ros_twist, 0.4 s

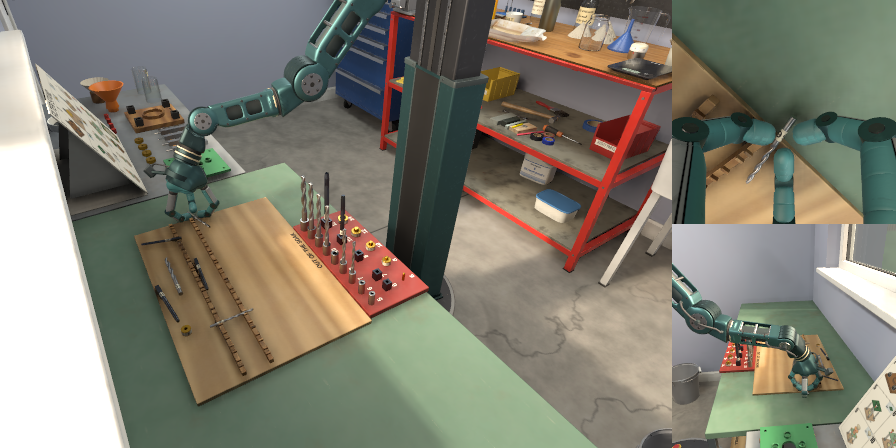R 602 12 9, 0 0 -100, -90 -44 0, 19, tips 0 -18 136, 15 9 136, -15 9 137. Base. Camera 667 969 657, -35 -72 -60, -91 42 1

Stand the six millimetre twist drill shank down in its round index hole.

twist: {linear: {x: 0.000, y: -0.001, z: -0.004}, angular: {x: 0.00, y: 0.00, z: 0.00}}
gripper: {position: 0.014}
thumb: {thumb_x: 0.000, thumb_y: 0.010, thumb_z: -0.001}
index: {index_x: -0.008, index_y: -0.004, index_z: 0.000}
middle: {middle_x: 0.008, middle_y: -0.004, middle_z: -0.001}
cmd_vel: {linear: {x: 0.000, y: 0.000}, angular: {z: 0.000}}
